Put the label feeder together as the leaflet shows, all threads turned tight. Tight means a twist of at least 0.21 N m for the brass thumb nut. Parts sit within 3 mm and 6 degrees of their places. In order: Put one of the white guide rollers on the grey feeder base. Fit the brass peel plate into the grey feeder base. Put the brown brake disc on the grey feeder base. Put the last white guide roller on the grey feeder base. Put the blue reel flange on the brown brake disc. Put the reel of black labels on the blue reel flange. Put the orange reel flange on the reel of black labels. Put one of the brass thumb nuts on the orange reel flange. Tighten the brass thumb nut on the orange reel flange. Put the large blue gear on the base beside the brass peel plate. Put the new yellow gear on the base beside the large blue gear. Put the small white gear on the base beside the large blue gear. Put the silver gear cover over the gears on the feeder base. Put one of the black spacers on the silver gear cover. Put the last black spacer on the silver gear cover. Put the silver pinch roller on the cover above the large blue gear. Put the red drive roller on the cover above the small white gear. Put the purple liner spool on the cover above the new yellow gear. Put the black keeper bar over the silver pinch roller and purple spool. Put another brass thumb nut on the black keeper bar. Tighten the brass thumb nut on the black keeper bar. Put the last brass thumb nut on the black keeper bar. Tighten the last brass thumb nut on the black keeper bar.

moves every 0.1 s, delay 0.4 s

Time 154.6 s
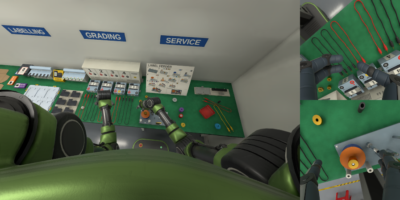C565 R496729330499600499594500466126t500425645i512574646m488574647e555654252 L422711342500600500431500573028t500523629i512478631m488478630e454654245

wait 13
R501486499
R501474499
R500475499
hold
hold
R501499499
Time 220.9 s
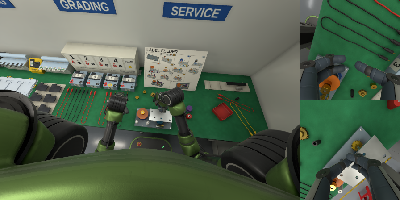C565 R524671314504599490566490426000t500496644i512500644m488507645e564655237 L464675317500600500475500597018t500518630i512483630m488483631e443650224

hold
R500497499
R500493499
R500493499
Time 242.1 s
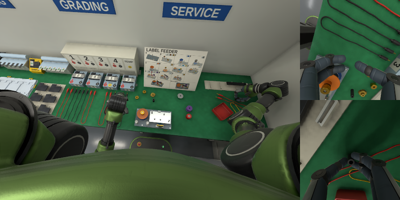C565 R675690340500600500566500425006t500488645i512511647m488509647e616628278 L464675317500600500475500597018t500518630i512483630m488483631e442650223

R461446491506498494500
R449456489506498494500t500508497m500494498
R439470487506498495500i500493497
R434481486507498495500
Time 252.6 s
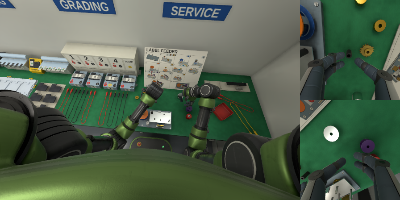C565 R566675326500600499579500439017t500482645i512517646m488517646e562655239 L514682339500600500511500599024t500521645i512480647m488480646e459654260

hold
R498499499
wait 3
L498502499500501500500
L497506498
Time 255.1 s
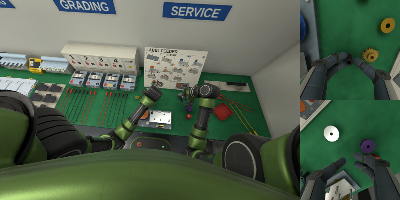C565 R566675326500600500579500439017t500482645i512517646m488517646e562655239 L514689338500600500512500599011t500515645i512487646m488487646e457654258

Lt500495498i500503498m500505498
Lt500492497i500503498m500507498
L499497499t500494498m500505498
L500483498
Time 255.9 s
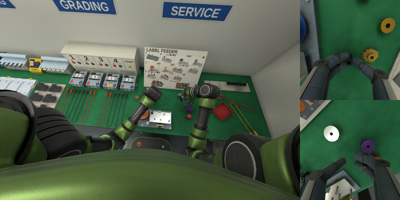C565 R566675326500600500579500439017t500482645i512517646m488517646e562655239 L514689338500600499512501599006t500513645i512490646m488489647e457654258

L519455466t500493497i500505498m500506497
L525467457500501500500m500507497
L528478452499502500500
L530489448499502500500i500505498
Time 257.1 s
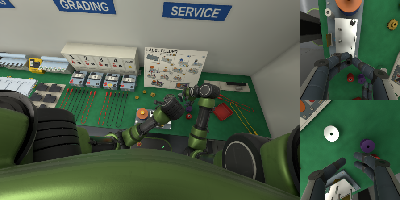C565 R566675326500600500579500439017t500482645i512517646m488517646e561655239 L535663303500600501516499599005t500512645i512490646m488490646e465654257

hold
L499500499
L499502498499500500500
L499504498
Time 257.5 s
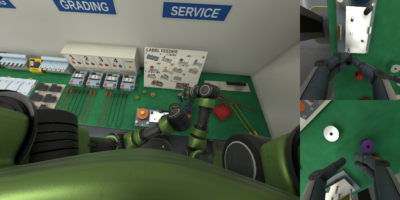C565 R566675327500600499579500439017t500482645i512517646m488517646e561655240 L539666296500600501516499599005t500512645i512490646m488490646e464654256

L499506498
L499506499
L499506499
L499506499
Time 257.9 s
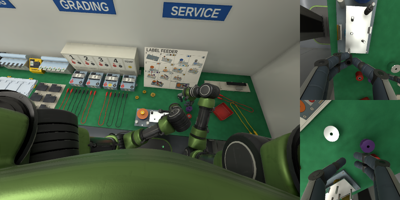C565 R566675326500600500579500439017t500482645i512517646m488517646e561655239 L539667296500600500516500599005t500512645i512490646m488490646e464654256

L499507499
L500507499
L500506499500500499500
L500506499
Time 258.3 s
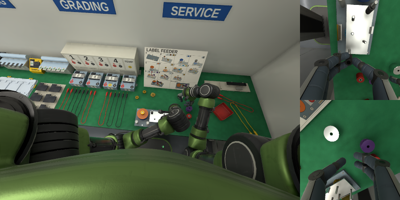C565 R566675326500600500579500439017t500482645i512517646m488517646e561655239 L538669296500600500516500599005t500512645i512490646m488490646e463654256

L499507499
L499507499
L499507500
L499507500
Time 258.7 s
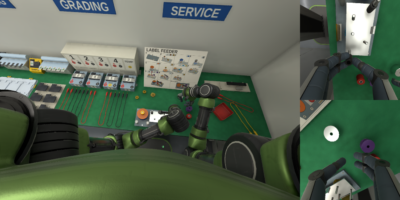C565 R566675326500600500579500439017t500482645i512517646m488517646e561655239 L539672296500600500516500599005t500512645i512490646m488490646e462654255

L499507499
L499506499
L500506499
L500506499
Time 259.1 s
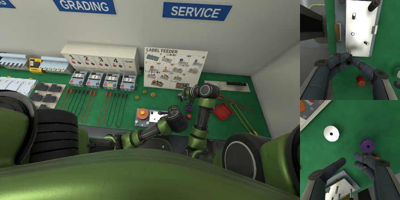C565 R566675326500600500579500439017t500482645i512517646m488517646e562655239 L539674296500600500516500599005t500512645i512490646m488490646e461654255

L500507499
L499507499
L499507499
L499506499
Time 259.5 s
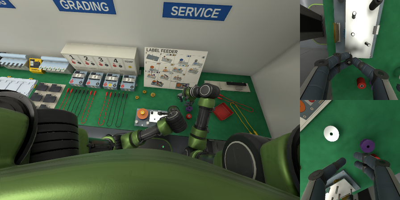C565 R566675326500600500579500439017t500482645i512517646m488517646e561655239 L539677296500600500516500599005t500512645i512490646m488490646e460654255

L499506499
L499507499i500506498m500506498
L499507499
hold
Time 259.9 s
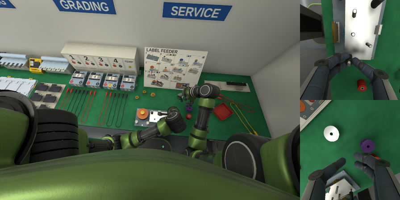C565 R566675326500600500579500439017t500482645i512517646m488517646e561655239 L539679296500600500516500599005t500512645i512491646m488490646e459654254

L500502499
hold
hold
hold
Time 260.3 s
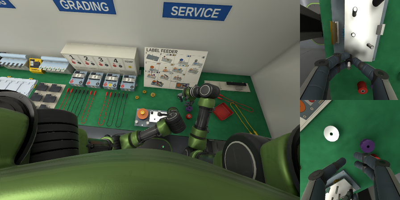C565 R566675326500600500579500439017t500482645i512517646m488517646e562655239 L538681296500600500516500599005t500512645i512491646m488490646e458654254

R488504514500498500500t500492500i500508500m500508500 L500500499t500496499i500503499m500503499
R477508528501496500500t500483500i500517500m500517500 L500498499t500499500i500501500m500501500
R468511540501494500500t500483500i500518500m500517500 L500497499t500501500i500499500m500499500
R468511540501494500500 L500493500t500502500i500497500m500497500
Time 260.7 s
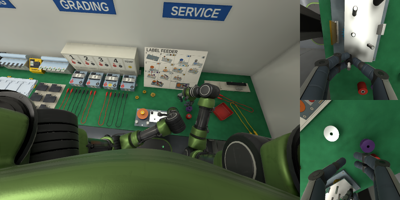C565 R566675327500600500579500439017t500482645i512517646m488517646e562655240 L539682296500600500516500599005t500512645i512491646m488490646e458654254

R477507528i500506500m500506500 L500479500t500504500i500496500m500496500
R488503513501498500500 L497464501500499500500
L484458508500497500500t500502500i500497500m500497500
L468462516500494500500i500497500
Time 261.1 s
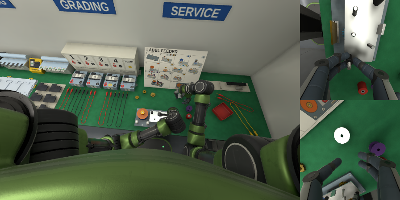C565 R559678336500600500582500443047t500467645i512532646m488531647e563654249 L539681296500600500516500599008t500514645i512490647m488489647e458654254

L453473524500492500500i500497500m500498500
L445483529500491500500t500501500
L442491531500490501500
L441496531500490501500m500499500
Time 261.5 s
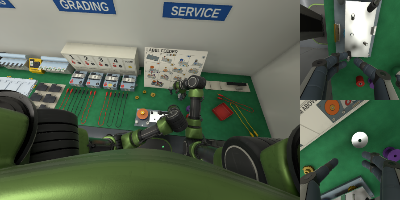C565 R554680342500600500584500445054t500464645i512535646m488535647e562654251 L534668299501600500513500599015t500517645i512485647m488485646e460654255

L442498531501490501500
L442499531501490501500
L442500531501490501500
L442501531501490501500
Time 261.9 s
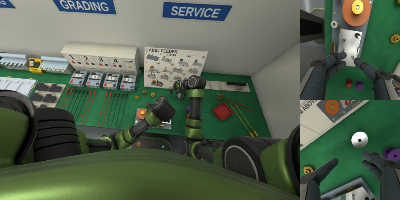C565 R555680342500600500584500445054t500464645i512535646m488535647e563654251 L515664309501600499502501600017t500518645i512483647m488484647e454655253

L442502531501490501500
L442504531501491501500
L443509531500491501500
L446515529500491501500
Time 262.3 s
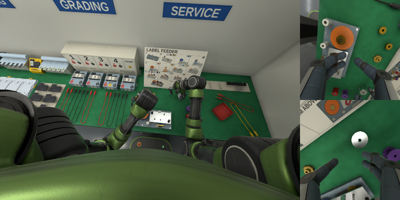C565 R554680342500600500584500445054t500464645i512535646m488535647e563654251 L497664319501600499491501600018t500518645i512483647m488483647e449655249

L456525524501492501500
L467532518501494501500
L481526510
L492514504
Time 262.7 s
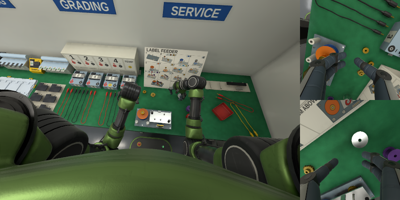C565 R555680342500600500584500445054t500464645i512535646m488535647e563654251 L478666331500600499480501598018t500518645i512483647m488483647e450655247

hold
hold
hold
hold
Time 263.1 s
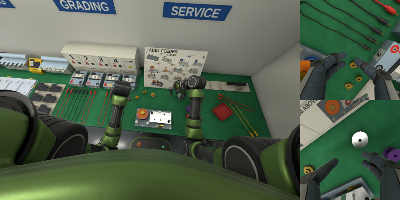C565 R555680342500600500584500445054t500464645i512535646m488535647e563654251 L467675337500600499473501596018t500518645i512483647m488483647e450654244

hold
hold
L501499499
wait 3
B501499500
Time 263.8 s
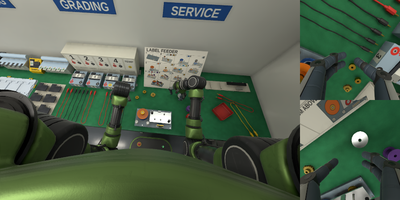C565 R555680342500600500584500445054t500464645i512535646m488535647e563654251 L467675337500600500473500596018t500518645i512483647m488483647e450654244

B504492500
B510480500
R502500500 L502500500500500500500 B515472501
B514474501
B508486500
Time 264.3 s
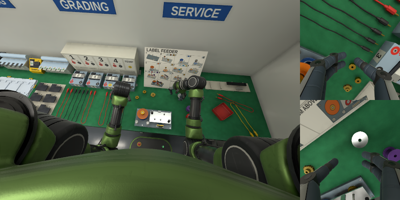C565 R555679342500600501584500445054t500464645i512535646m488535647e564654251 L467675337500600500473500596018t500518645i512483647m488483647e451654245

hold
hold
L493499496
hold
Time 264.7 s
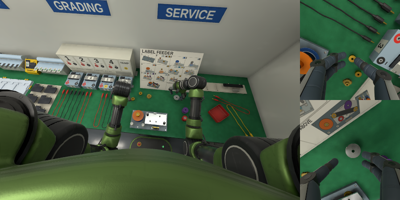C565 R553680341499600500584501445054t500464645i512535646m488535647e560654250 L465675337499600499473500596018t500518645i512483647m488483647e447654243

hold
hold
hold
hold
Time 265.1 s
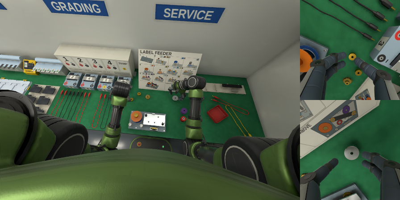C565 R555679342501600501584500445054t500464645i512535646m488535647e564654252 L468675337500600500473500596018t500518645i512483647m488483647e451654245

hold
hold
hold
hold
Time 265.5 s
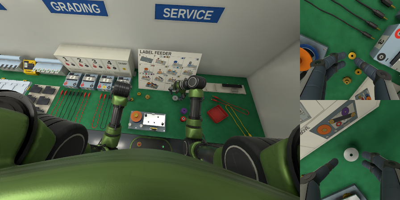C565 R554680341500600500584500445054t500464645i512535646m488535647e562654251 L467675337500600500473500596018t500518645i512483647m488483647e449654244

R502509499
R503518498
R503522498
R501519498
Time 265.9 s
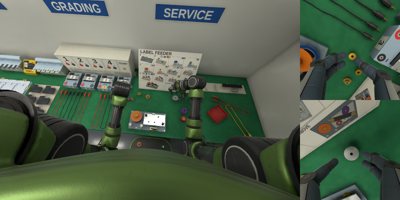C565 R554680342500600500584500445054t500464645i512535646m488535647e563654251 L467675337500600500473500596018t500518645i512483647m488483647e450654244

R500514499
R500511499
hold
R500502499500500500500
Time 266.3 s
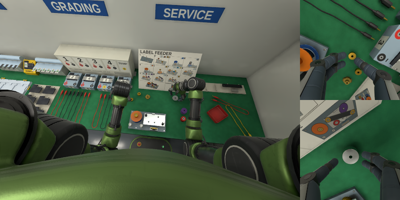C565 R555686341500600500584500445054t500464645i512535646m488535647e563654249 L467675337500600500473500596018t500518645i512483647m488483647e450654244

hold
hold
Rt500505500i500495500m500495500
hold
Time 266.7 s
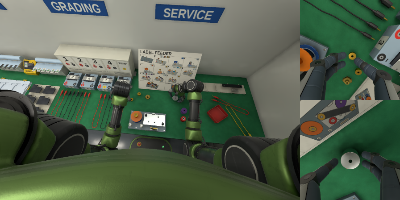C565 R555689341500600500584500445054t500464645i512535646m488535647e563654248 L467675337500600500473500596018t500518645i512483647m488483647e450654244

Ri500495500m500495500
Rt500505500i500495500m500495500
Ri500495500m500495500
Rt500505500i500495500m500495500
Rt500501500i500495500m500495500
Ri500499500m500499500
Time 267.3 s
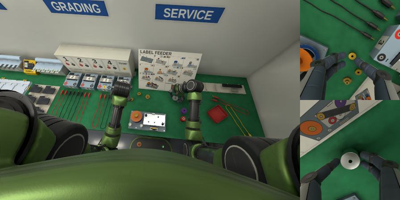C565 R555689341500600500584500445044t500469645i512530647m488530647e563654248 L467675337500600500473500596018t500518645i512483647m488483647e450654244

Rt500506499i500496499m500496499
Rt500512497i500492498m500492498
Rt500516495i500488497m500489497
Rm500489497
R499490498t500515496i500487497m500487497
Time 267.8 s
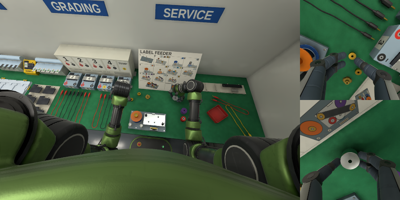C565 R555689341500600500584500445037t500472645i512527647m488526647e563654248 L467675337500600500473500596018t500518645i512483647m488483647e450654244

R498474497500499500500m500487496
R493458491500495500500i500487496
R484450482500490500500
R475454471500485500500
R469463463499481500500
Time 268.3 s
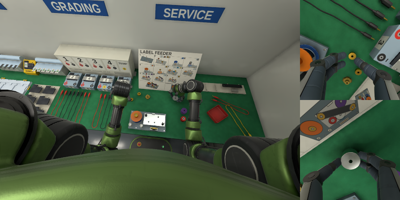C565 R555687341500600500584500445035t500474645i512527647m488526647e563654249 L467675337500600500473500596018t500518645i512483647m488483647e450654244

R465475458499479500500
R464485456499478500500
R463492456499477500500
R463497456499477500500
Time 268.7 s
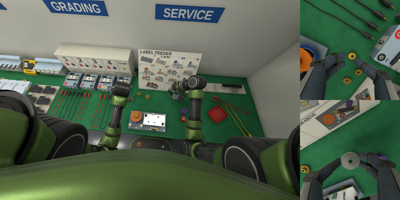C565 R549672335500600501590500456035t500473645i512526646m488525646e562654249 L467675337500600500473500596018t500518645i512483647m488483647e450654244

R462499456499477501500
R463501456499477501500
R463503456499477501500
R463505456500477501500
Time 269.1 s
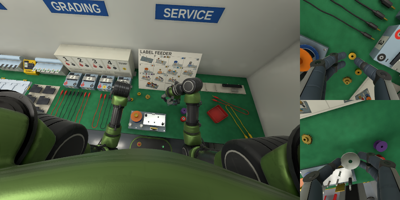C565 R535666318501600500599499485035t500473645i512526646m488525646e562655242 L467675337500600500473500596018t500518645i512483647m488483647e450654244

R466509459500479501500
R471514465500482500500
R479515475499487500500
hold
